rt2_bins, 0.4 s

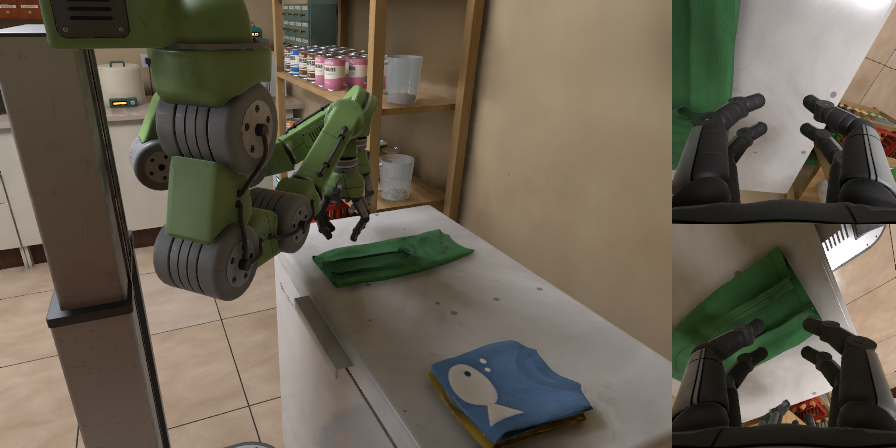R 375 106 97, 2 3 -100, -86 51 0, 40, tips 19 -28 147, 18 28 146, -18 28 146, -18 -28 147. L 455 255 98, -3 7 -100, -30 95 7, 40, tips 18 28 147, 18 -28 147, -18 -27 147, -18 28 147. Base. Camera 3 -798 560, 33 85 -42, 93 -36 1

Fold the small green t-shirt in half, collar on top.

0 124 119 125 128 125 149 174 128 128 128 128 128 128 128 128 128 128 128 128 112 112 125 126 125 70 175 128 128 128 128 128 128 128 128 128 128 128 128 128 128 128
